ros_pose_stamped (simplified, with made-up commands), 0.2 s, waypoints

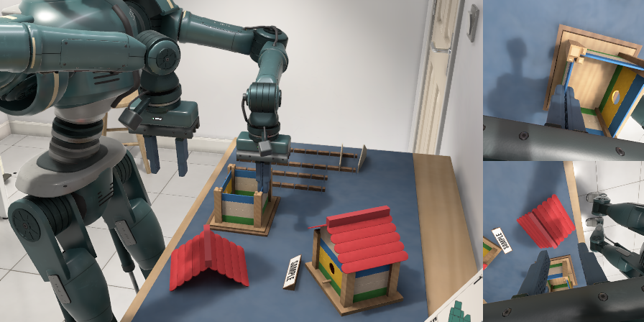R 354 -208 1083, -2 9 -100, -99 -17 0, 40. L 432 54 927, 0 1 -100, -99 -17 0, 1. Base. Camera 813 -945 1513, -36 82 -44, 92 39 -1
right_pose: {position: {x: 0.3535, y: -0.2076, z: 1.0826}, orientation: {x: -0.764, y: 0.643, z: 0.036, w: 0.030}}
right_gripper: {position: 0.0404}
left_pose: {position: {x: 0.4317, y: 0.0536, z: 0.9272}, orientation: {x: -0.765, y: 0.644, z: 0.002, w: 0.003}}
left_gripper: {position: 0.0009}
base: {forward: 0.0000, left: 0.0000, turn_left: 0.000}

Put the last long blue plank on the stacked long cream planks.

right_pose: {position: {x: 0.3534, y: -0.2074, z: 1.0826}, orientation: {x: -0.764, y: 0.643, z: 0.036, w: 0.030}}
left_pose: {position: {x: 0.4320, y: 0.0537, z: 0.9277}, orientation: {x: -0.765, y: 0.644, z: 0.001, w: 0.004}}
left_gripper: {position: 0.0000}
base: {forward: -0.0001, left: 0.0001, turn_left: 0.000}
